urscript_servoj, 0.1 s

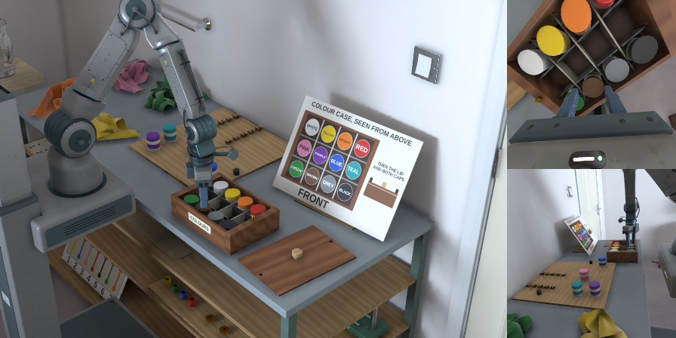R joints 3 33 -49 133 49 33 -57, 315 -253 874, 0 0 -100, -55 -83 0, 48. Torso joints 522. Base. Camera -776 -1735 2108, 56 64 -53, 76 -65 0
servoj([0.0528, 0.5808, -0.8484, 2.3243, 0.8501, 0.5821, -0.9877])
rq_move(144)
set_torso([0.522])
set_base([0.000, 0.000, 0.0000])

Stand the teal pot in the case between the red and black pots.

servoj([-0.1465, 0.5227, -0.9369, 2.3591, 0.7880, 0.6069, -0.8002])
rq_move(112)
